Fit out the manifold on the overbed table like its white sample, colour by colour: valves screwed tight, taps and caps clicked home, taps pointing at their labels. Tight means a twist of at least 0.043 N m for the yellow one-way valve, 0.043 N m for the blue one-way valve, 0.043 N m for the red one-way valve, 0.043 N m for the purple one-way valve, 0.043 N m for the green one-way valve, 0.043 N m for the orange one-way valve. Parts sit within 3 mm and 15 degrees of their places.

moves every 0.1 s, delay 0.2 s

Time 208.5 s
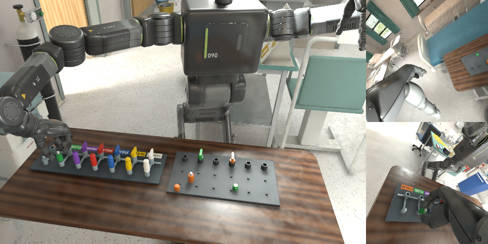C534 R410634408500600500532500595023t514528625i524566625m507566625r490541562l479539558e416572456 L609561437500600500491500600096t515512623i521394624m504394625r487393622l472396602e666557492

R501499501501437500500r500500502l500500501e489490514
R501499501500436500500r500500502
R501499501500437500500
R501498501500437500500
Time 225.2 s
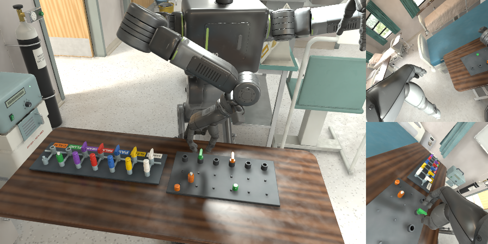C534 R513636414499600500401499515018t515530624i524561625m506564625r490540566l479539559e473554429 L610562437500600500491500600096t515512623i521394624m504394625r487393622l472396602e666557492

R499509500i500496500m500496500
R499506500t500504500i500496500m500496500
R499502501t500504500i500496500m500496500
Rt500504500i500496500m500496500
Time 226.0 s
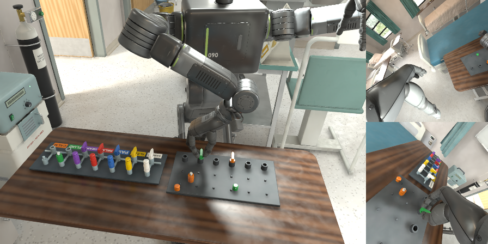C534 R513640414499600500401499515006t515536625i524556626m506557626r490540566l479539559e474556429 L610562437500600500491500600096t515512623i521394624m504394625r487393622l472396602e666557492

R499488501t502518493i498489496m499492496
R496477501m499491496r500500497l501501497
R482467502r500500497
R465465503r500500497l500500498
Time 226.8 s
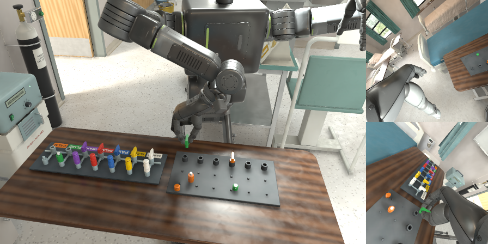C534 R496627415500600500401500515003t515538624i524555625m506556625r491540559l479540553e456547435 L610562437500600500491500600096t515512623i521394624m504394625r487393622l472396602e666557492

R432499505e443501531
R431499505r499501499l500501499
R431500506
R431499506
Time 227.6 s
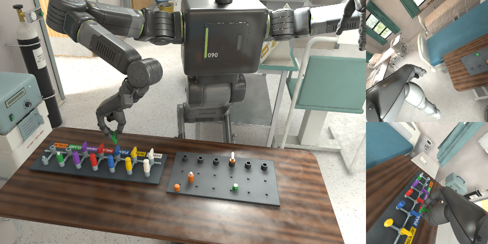C534 R443627419500600500401500515003t515538624i524555625m506556625r490542556l478542551e414554465 L610561437500600500491500600096t515512623i521394624m504394625r487393622l472396602e666557492

R434503504e470542547
R440508504e479535540
R458513503e488524525
R478515501
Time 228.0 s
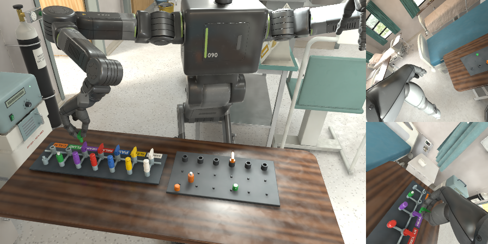C534 R418628421501600500401501515003t515538624i524555625m506556625r490542556l478542551e402569483 L609561437500600500491500600096t515512623i521394624m504394625r487393622l472396602e666557492

R493511499
hold
hold
hold
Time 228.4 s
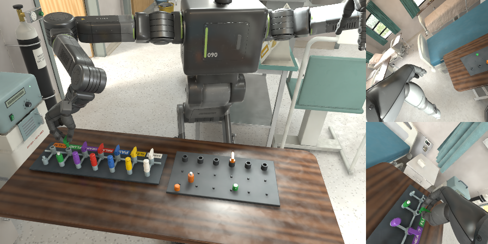C534 R412633421500600500401500515003t515538624i524555625m506556625r490542556l478542551e401572486 L609561437500600500491500600096t515512623i521394624m504394625r487393622l472396602e666557492

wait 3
R502499499
hold
R502499500
Rt501518493m500493497r500501499l500500499
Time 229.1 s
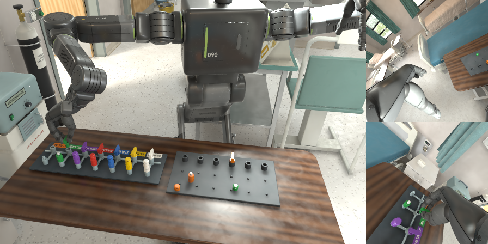C534 R412633421500600500401500515003t515538624i524555625m506556625r490542556l478542551e401572485 L609561437500600500491500600096t515512623i521394624m504394625r487393622l472396602e666557492

hold
hold
R500503499
R499506498
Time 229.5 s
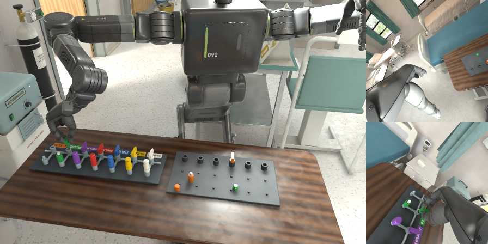C534 R412633421500600500401500515003t515538624i524555625m506556625r490543556l478542551e401572485 L609561437500600500491500600096t515512623i521394624m504394625r487393622l472396602e666557492

R499509499
R500510500
R501509500
R501508499
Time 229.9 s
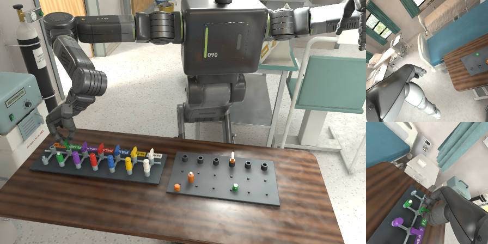C534 R412635421500600500401500515003t515538624i524555625m507556625r490543556l478542550e401572485 L609561437500600500491500600096t515512623i521394624m504394625r487393622l472396602e666557492

R500508500
R499510500
R499513500
R498516500
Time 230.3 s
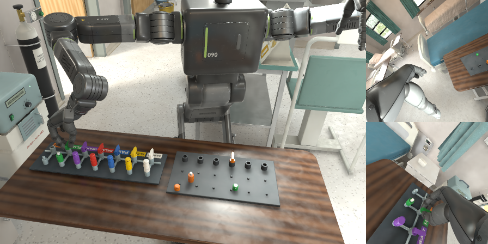C534 R412638421499600499401499515003t514538624i524555625m507556625r490543556l478542550e401573484 L610561438500600500491500600096t515512623i521394624m504394625r487393622l472396602e666557492

R498516500
hold
R498515500
hold
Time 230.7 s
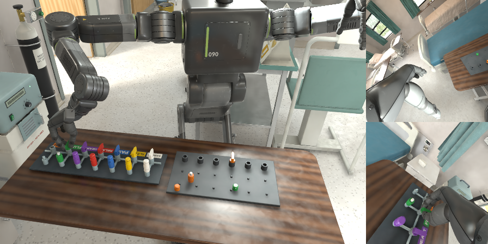C534 R412639421499600498401499515002t513538623i523554625m507556625r490543556l478542550e401573484 L610561438500600500491500600096t515512623i521394624m504394625r487393622l472396602e666557492

hold
R499510500t503513495i499493497m499494497
R500506500t501505499i500498499m500498499
R500502500t500499500i500501500m500501500
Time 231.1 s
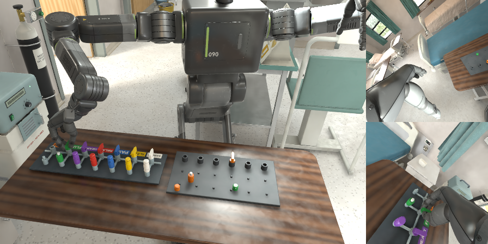C534 R412639421499600499401499515003t513538623i524554625m506557625r490543556l478542550e401573484 L610562438500600500491500600096t515512623i521394624m504394625r487393622l472396602e666557491

R501498500t500499500
R501497500t500498500i500502500m500501500
R501495500t500498500i500502500m500502500
R502487499t500494500i500507500m500506500r500499501l500499501
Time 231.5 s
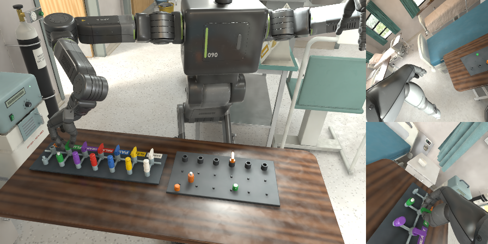C534 R412638421500600500401500515006t513536624i524556625m506558625r490543556l478542550e401573484 L609561437500600500490500600096t515512623i521394624m504394625r487393622l472396602e666557492

R506477499500499500500t501488500i500513500m500511500r500499502l501497503
R521471494500497500500r500498506l500499504
R539473489500494500500t501494500r500499504l501499503
R556481484500492500500t501498501l501500505
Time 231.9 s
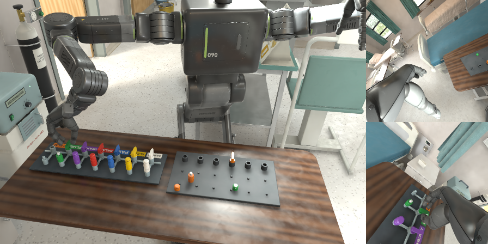C534 R413633420500600500401500514024t514528624i524566625m506567625r490542557l478539552e401572485 L609561437500600500490500600096t515512623i521394624m504394625r487393622l472396602e666557492

R564492482500490500500t501499501r500498503
R566498482501490500500r500498503l500500504
R567500482500490500500r500499503l500500502
R566500482500490500500r500500502
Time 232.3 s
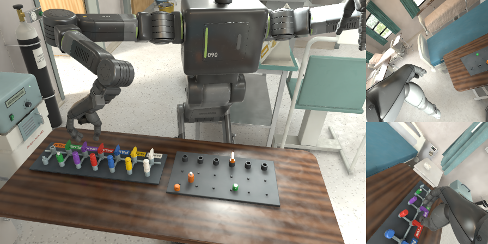C534 R437627413499600500400499501032t515523624i524570625m506570625r490539563l479539558e409565468 L610561437500600500491500600096t515512623i521394624m504394625r487393622l472396602e666557492

R566500482500490499500
R566499481500490499500r500501501e547480457
R566499482500490499500r500501501e551478461
R566498482500490500500
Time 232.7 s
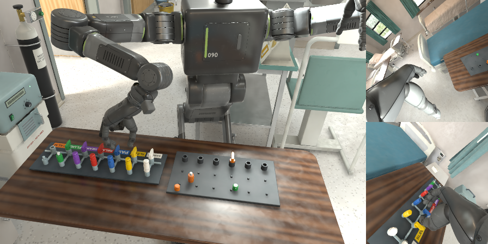C534 R463627406500600500401500488032t515523624i524570625m506570625r490539565l479539559e425560450 L610561437500600500491500600096t515512623i521394624m504394625r487393622l472396602e666557492

R565499483500490500500
R565499482500490499500e555495472
R565500482500489499500e558488478
R565499482500489499500e560492481
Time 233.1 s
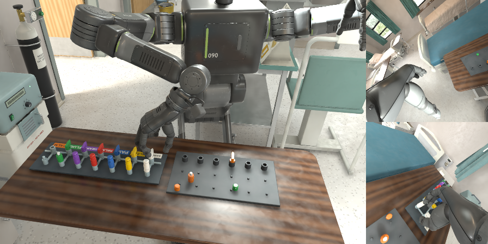C534 R485627400499600500403499477032t515523624i524570625m506570625r490540566l479539559e441556439 L610562437500600500491500600096t515512623i521394624m504394625r487393622l472396602e666557492

R564499483499490500500e558498485
R564500483499490499500
R564501483500490499500
R559505484500490499500
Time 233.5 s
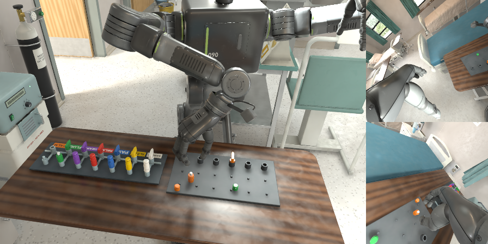C534 R514627392499600500407499462032t515523624i524570625m506570625r490540566l479539559e469554430 L610562437500600500490500600096t515512623i521394624m504394625r487393622l472396602e666557492

R552512486499492500500
R534518491499494500500
R517520496
R503513499
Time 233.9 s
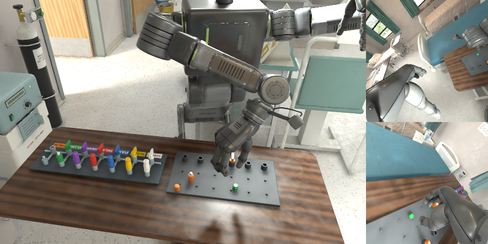C534 R535631386499600500412499452032t515523624i524570625m506570625r490540566l479539559e488560428 L610562437500600500490500600096t515512623i521394624m504394625r487393622l472396602e666557492

hold
hold
hold
hold
